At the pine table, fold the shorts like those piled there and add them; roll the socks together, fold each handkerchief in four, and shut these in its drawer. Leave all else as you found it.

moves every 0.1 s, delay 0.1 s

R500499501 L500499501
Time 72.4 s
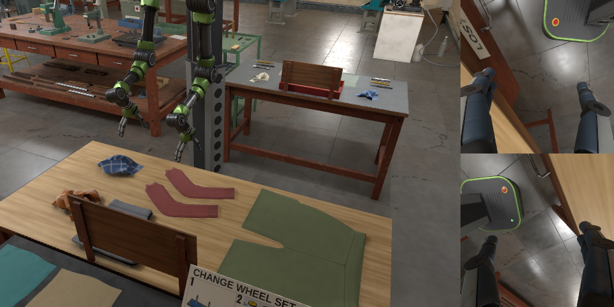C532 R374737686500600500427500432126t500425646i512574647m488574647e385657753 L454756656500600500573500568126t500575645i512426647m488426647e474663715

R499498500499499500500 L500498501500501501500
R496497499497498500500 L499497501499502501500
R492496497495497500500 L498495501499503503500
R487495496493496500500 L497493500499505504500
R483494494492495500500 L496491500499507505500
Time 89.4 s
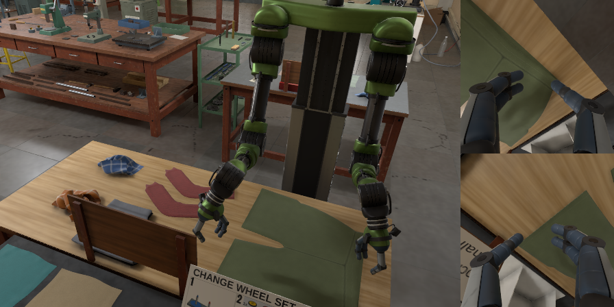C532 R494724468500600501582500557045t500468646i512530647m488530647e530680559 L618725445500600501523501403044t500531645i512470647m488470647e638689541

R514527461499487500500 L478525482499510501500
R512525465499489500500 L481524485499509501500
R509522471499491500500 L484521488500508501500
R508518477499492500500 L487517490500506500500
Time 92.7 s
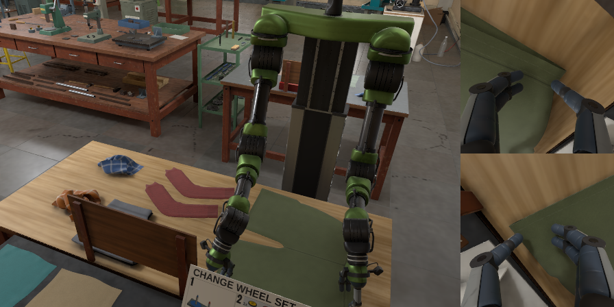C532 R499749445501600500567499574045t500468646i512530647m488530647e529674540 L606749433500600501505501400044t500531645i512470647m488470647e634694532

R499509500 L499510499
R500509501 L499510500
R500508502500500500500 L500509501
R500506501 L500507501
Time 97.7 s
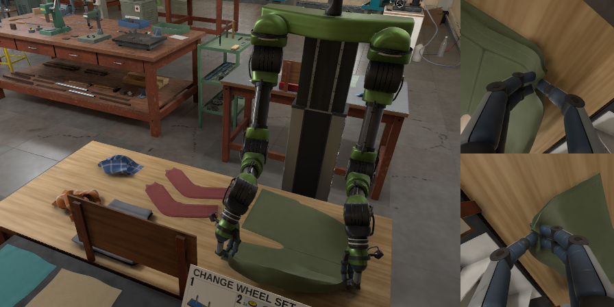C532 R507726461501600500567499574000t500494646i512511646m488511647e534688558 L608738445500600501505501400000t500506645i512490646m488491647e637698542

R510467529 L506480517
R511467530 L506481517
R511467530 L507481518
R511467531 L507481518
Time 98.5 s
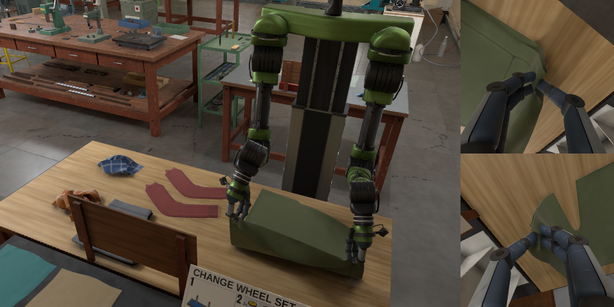C532 R515704482501600500567499574000t500494646i512511646m488511647e537693568 L613726456500600501505501400000t500506645i512490646m488491647e640700550

R513475535 L507485521
R514478537 L508487522
R514482538 L508489522
R514485538 L508492522
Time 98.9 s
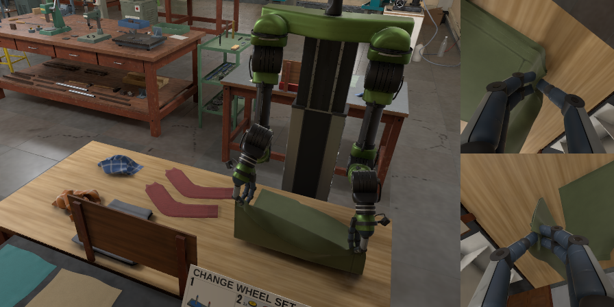C532 R520696494501600500567499574000t500494646i512511646m488511647e539695573 L615721463500600501505501400000t500506645i512490646m488491647e642700555

R513488536 L508493520
R511491531 L507495518
R509494526 L506496515
R507496520 L504498512
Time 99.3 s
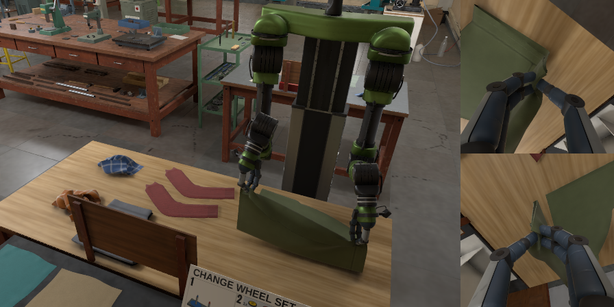C532 R525693505501600500567499574000t500494646i512511646m488511647e541697580 L618719470500600501505501400000t500506645i512490646m488491647e643701560

R505497516 L503498509
R503498510 L502499506
R502499506 L501499504
hold
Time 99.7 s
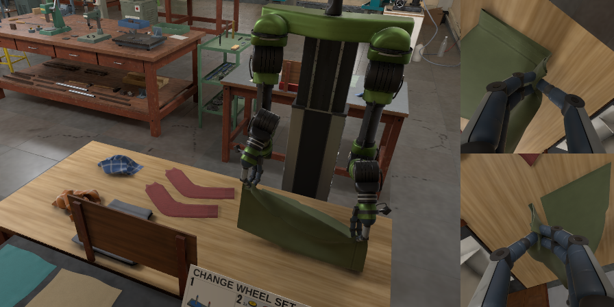C532 R526693509501600501567499574000t500494646i512511646m488511647e541698582 L619719472500600502505502400000t500506645i512490646m488491647e644701562

hold
hold
hold
hold
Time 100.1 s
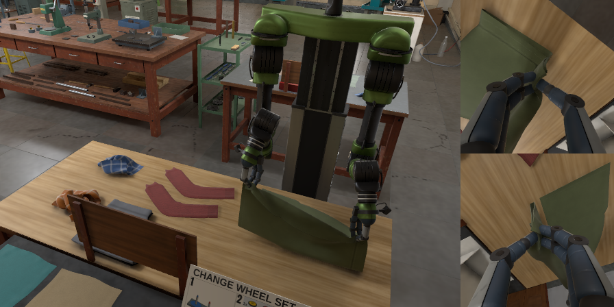C532 R526693509501600501567499574000t500494646i512511646m488511647e541698582 L619719472500600502505502400000t500506645i512490646m488491647e644701562

hold
hold
hold
hold
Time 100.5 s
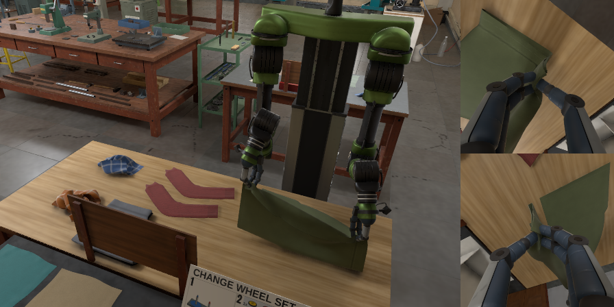C532 R526693509501600501567499574000t500494646i512511646m488511647e541698582 L619719472500600502505502400000t500506645i512490646m488491647e644701562

hold
hold
hold
hold
hold
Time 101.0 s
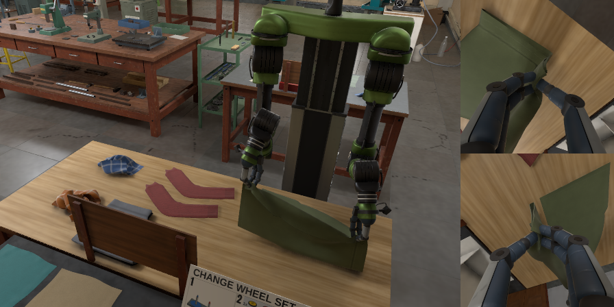C532 R526693509501600501567499574000t500494646i512511646m488511647e541698582 L619719472500600502505502400000t500506645i512490646m488491647e644701562

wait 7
R500499500 L500499500
R499499499 L500499499 B499500500
R498500498 L499499497 B497500500
R498500497 L498499496 B495500500
R498499495 L498499495 B493500500
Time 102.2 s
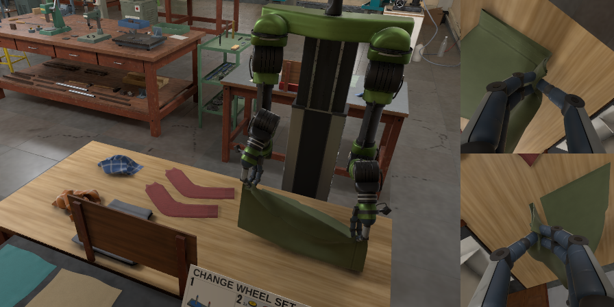C532 R526693509501600501567498574000t500494646i512511646m488511647e541698582 L619719472500600502505502400000t500506645i512490646m488491647e644701562

R497499493 L497499494 B492500500
R496499491 L496499491 B491500500
R495499490 L495499489 B490500500
R495499488 L495500487 B489500501
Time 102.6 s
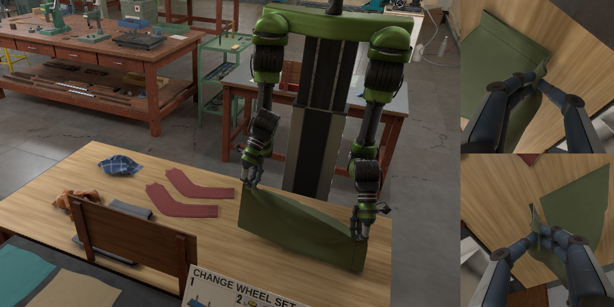C532 R526693509501600501567498574000t500494646i512511646m488511647e542697583 L619719472500600502505502400000t500506645i512490646m488491647e644701562

R494499487 L495500487 B487500501
R494499486 L494499486 B486500500
R494498485 L494499485 B486500500
R493499484 L493498483 B485500500
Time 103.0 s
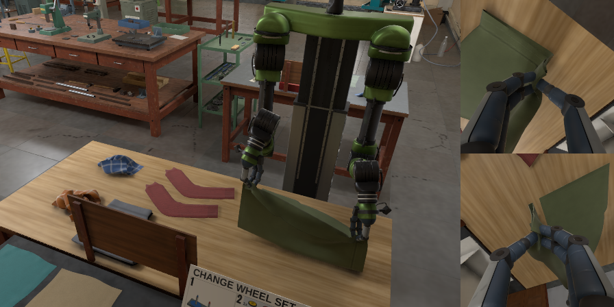C532 R526693510501600501567498574000t500494646i512511646m488511647e544696585 L619719473500600502505502400000t500506645i512490646m488491647e645700563

R493500483 L493499482 B484500500
R492499483 L493499482 B484501500
R492499483 L493499483 B484501501
R493499482 L493499482 B484500501
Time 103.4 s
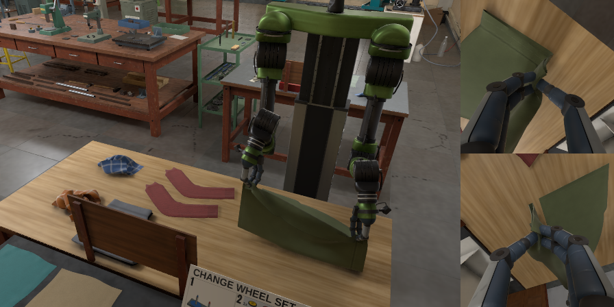C532 R526693510502600501567498574000t500494646i512511646m488511647e545694586 L619719473500600502505502400000t500506645i512490646m488491647e645699563

R493499482 L492499481 B484500500
R492499482 L492499482 B484500500
R492499483 L492499482 B484500500
R493499483 L493499483 B485500501
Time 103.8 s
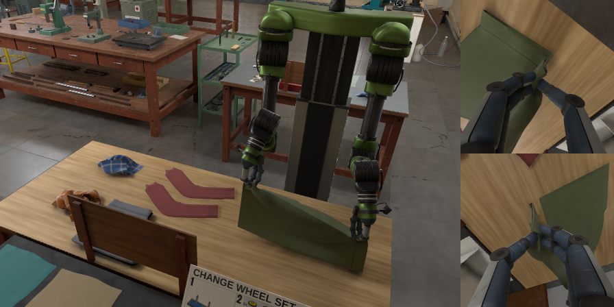C532 R526693509501600501567498574000t500494646i512511646m488511647e546692588 L619719472500600502505502400000t500506645i512490646m488491647e646697564

R493499484 L493498483 B485500501
R494499484 L494499484 B486500500
R494499486 L494499485 B487500500
R494499487 L495499487 B488500500
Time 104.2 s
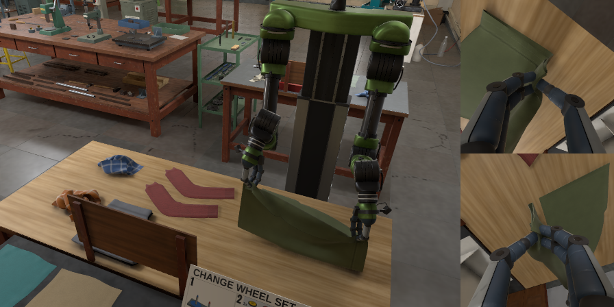C532 R527693509501600501567498574000t500494646i512511646m488511647e548690589 L619719472500600502505502400000t500506645i512490646m488491647e646695564

R494499488 L495499488 B489500500
R495499490 L496499490 B491500500
R496499491 L496499491 B492500500
R497499492 L497499492 B493500500
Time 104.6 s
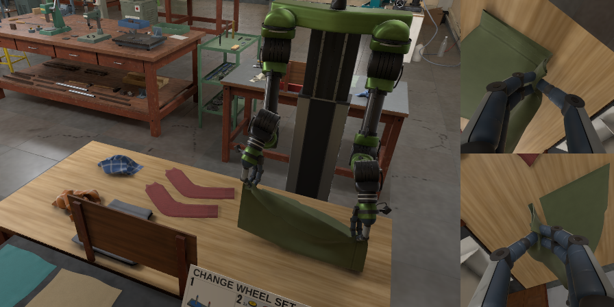C532 R526693509501600501567498574000t500494646i512511646m488511647e548688591 L619719472500600502505502400000t500506645i512490646m488491647e646694565

R498499494 L497499494 B494500500
R498499497 L498499496 B496500501
R499499498 L499499498
hold
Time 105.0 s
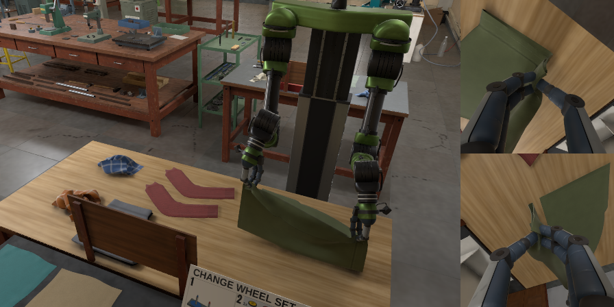C532 R526693509501600501567498575000t500494646i512511646m488511647e549687591 L619719472500600502505502400000t500506645i512490646m488491647e646693565

hold
hold
hold
hold
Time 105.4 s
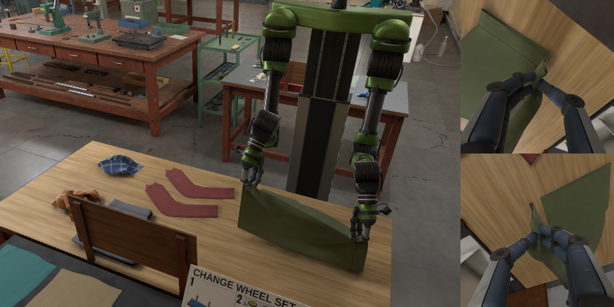C532 R526693508501600501567498575000t500494646i512511646m488511647e549687591 L619719472500600502505502400000t500506645i512490646m488491647e646693565

hold
hold
hold
R501501504 L500500502
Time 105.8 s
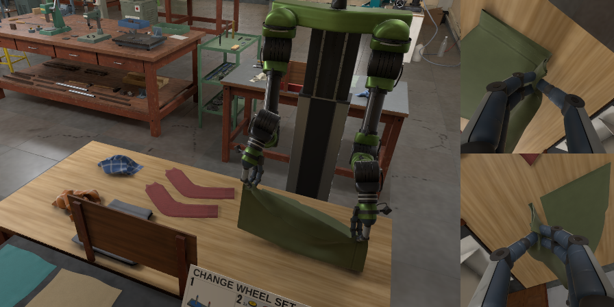C532 R526693508501600501567499575000t500494646i512511646m488511647e549687591 L619719472500600502505502400000t500506645i512490646m488491647e646693565

R502502508 L501500504
R504504513 L502501508
R505506517 L503502510
R507509522 L504504512
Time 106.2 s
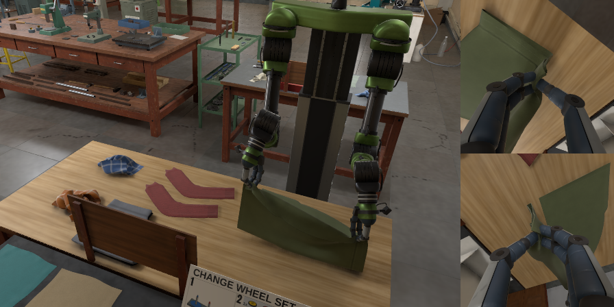C532 R527694511501600501567499575000t500494646i512511646m488511647e549689594 L619719473500600502505502400000t500506645i512490646m488491647e647694566

R508511525 L505506514
R510515529 L505508516
R511517532 L506509518
R511520533 L506510519
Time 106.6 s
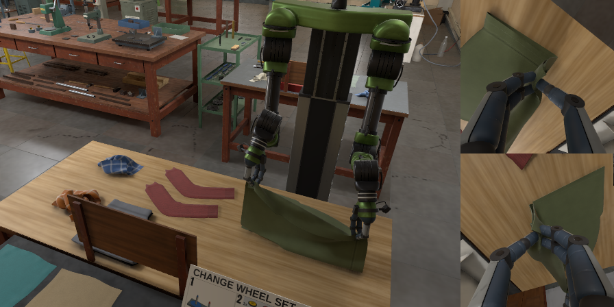C532 R530698519501600500567499575000t500494646i512511646m488511647e551694603 L621722478500600502505502400000t500506645i512490646m488491647e649696571

R511521533501501500500 L506510519
R511523531 L506511518
R511524530 L506512517
R511526529 L506513516
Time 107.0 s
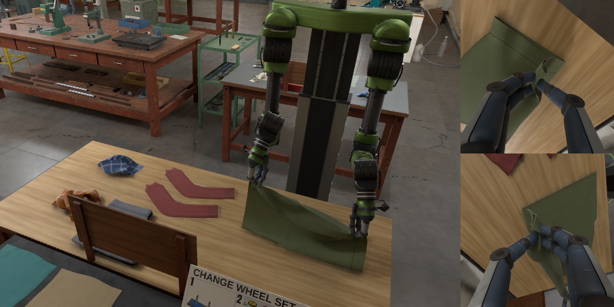C532 R534706530501600501567498574000t500494646i512511646m488511647e554698616 L623726484500600502505502400000t500506645i512490646m488491647e651698578

R510527529 L506513516
R510528529 L506514516
R510528528 L506514516
R510528527 L506515516
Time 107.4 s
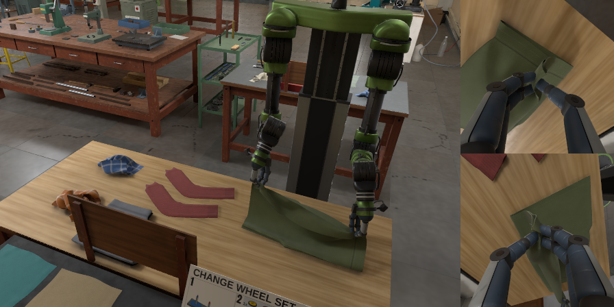C532 R538716540501600501567498574000t500494646i512511646m488511647e556700630 L625731489500600502505502400000t500506645i512490646m488491647e654699584

R509529526 L506515515
R509529526 L506515514
R509530526 L505515514
R509530525 L505516514
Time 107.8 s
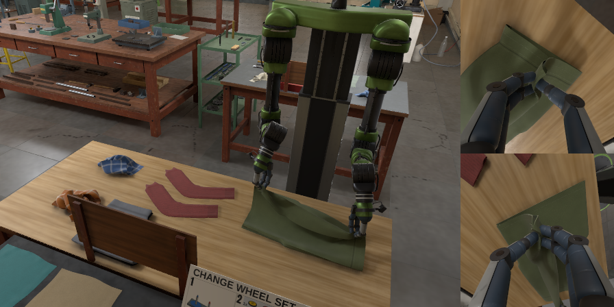C532 R542726549501600501567498574000t500494646i512511646m488511647e556701643 L627736494500600502505502400000t500506645i512490646m488491647e656700590

R509531525 L505517513
R509531524 L505517512
R509532523 L505517512
R508530521 L504516511
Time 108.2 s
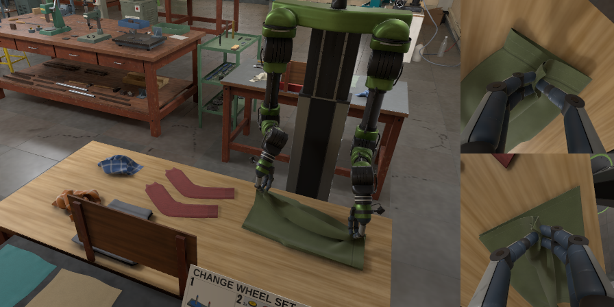C532 R545737557501600501567498574000t500494646i512511646m488511647e556700654 L629742498500600502505502400000t500506645i512490646m488491647e658701595

R507528520 L504515510
R505523517 L503513508
R504519513 L502511506
R503515510 L502508505
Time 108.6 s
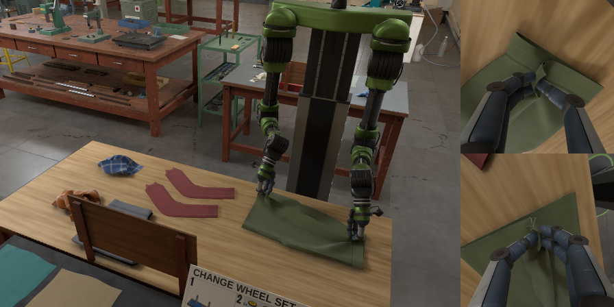C532 R547746563501600501567498574000t500494645i512511646m488511647e555698662 L630748501500600502505502400000t500506645i512490646m488491647e659701599

R503511508 L501506504
L501503503
hold
hold
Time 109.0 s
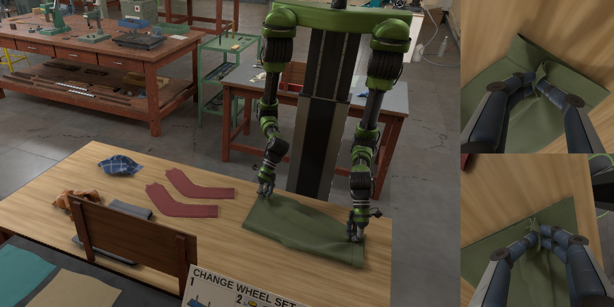C532 R548750565501600501567498574000t500494645i512511646m488511647e555698664 L630750502500600502505502400000t500506645i512490646m488491647e659701600

R500500501
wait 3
R501500502t500524485i500481491m500479490 L501500502t500477485i500518491m500520490
R502500503t500503495i500498497m500497497 L500500504t500497495i500502497m500502497
R502500504t500479500i500517500m500517500 L500499505t500522500i500482500m500481500
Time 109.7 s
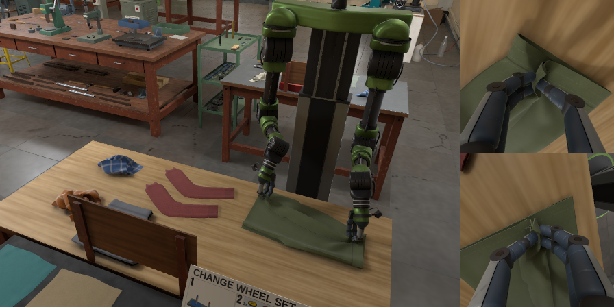C532 R548750565501600501567498574000t500493645i512511646m488511647e555698664 L630750503500600502505502400000t500506645i512490646m488490646e659701600

R502499505t500474501i500524500m500524500 L500499505t500527501i500475500m500476500
R503499504t500469501i500525500m500526500 L500499505t500532501i500474501m500473500
R503499504t500483500i500514500m500514500 L500500505t500517500i500486500m500485500
R504500504t500493500i500505500 L500500505t500507500i500495500m500494500
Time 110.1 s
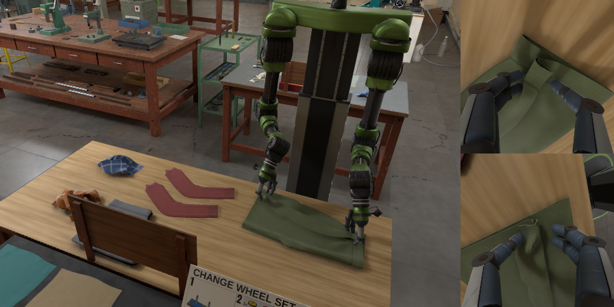C532 R549750567501600501567498574054t500464645i512535646m488535646e554697665 L630750504500600502505502400055t500537645i512465646m488465646e660701601

R503500504 L500499505
R503500504 L500499505t500499500
R503499504 L500499505t500499500
R503499504 L500499505
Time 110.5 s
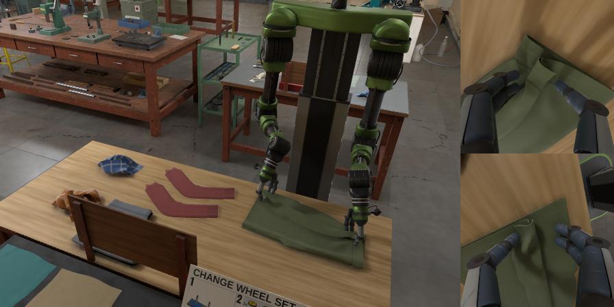C532 R550750568501600501567498574056t500463646i512536646m488536647e554697666 L630750505500600502505502400056t500537645i512464646m488464646e660701602

R503499504 L500499505
R503500504 L500500505
R504500504 L500500505
R503499504 L500500505
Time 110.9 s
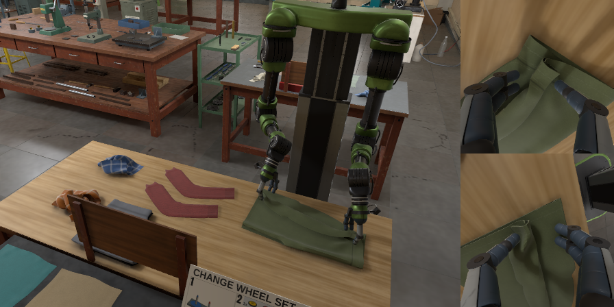C532 R551750569501600501567498574056t500463646i512536646m488536647e553697667 L630750507500600502505502400056t500537645i512464646m488464646e661701604

R503499504 L500499506
R503499504 L500499506
R503500504 L500499505
R503500504 L500499505
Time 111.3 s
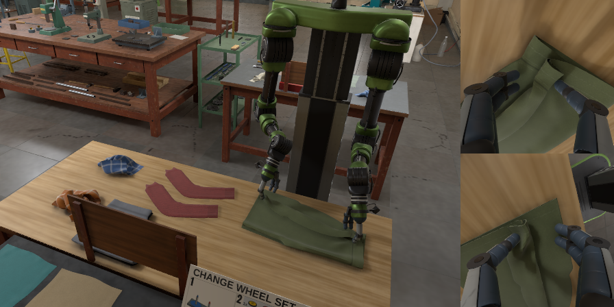C532 R552750570501600501567498574056t500463646i512536646m488536647e553697668 L630750509500600502505502400056t500537645i512464646m488464646e661701605

R503500504 L500500505
hold
hold
L500499501
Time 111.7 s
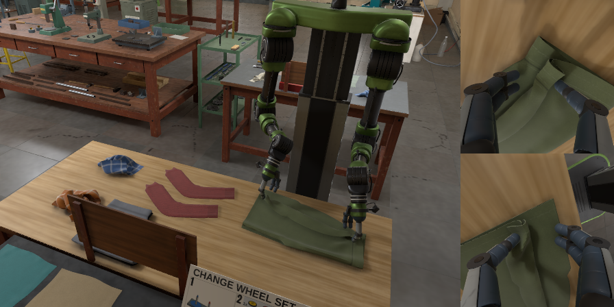C532 R553750571501600501567498574056t500463646i512536646m488536647e552696668 L630750510500600502505502400056t500537645i512464646m488464646e662701606

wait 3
R501500503 L501499502
R502500504 L501499503
R503501507 L502500506
R503501509 L503500508
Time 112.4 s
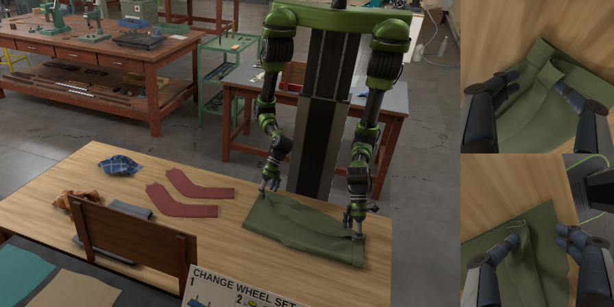C532 R553751572501600501567498574056t500463646i512536646m488536647e552696669 L630750510500600502505502400056t500537645i512464646m488464646e662701607

R504501511 L504500510
R505501513 L504499511
R505501514 L504499511
R505500514 L504499511
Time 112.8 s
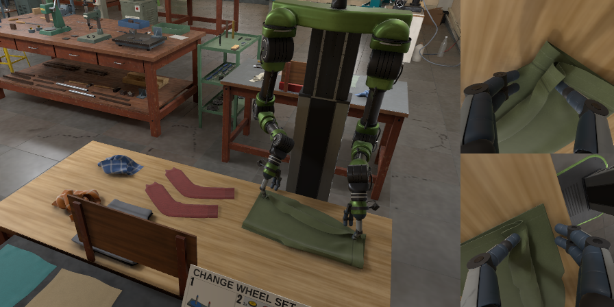C532 R555751576501600501567498574056t500463646i512536646m488536647e550695673 L632750514500600502505502400056t500537645i512464646m488464646e663700610

R505500514 L504500512
R505500514 L504499511
R505500513 L504499511
R505500513 L505500512
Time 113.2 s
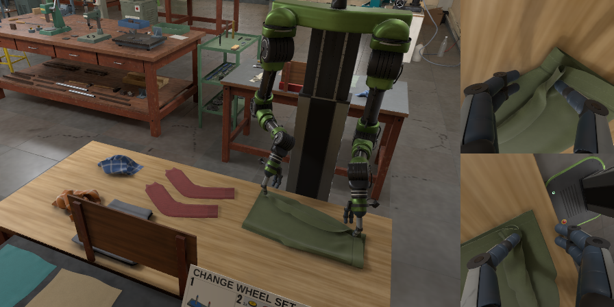C532 R557751580501600501567498574056t500463646i512536646m488536647e547693676 L633750517500600502505502400056t500537645i512464646m488464646e665700614

R505500513 L504499511
R505500513 L504499511
R504500513 L504499511
R504500512 L504500510
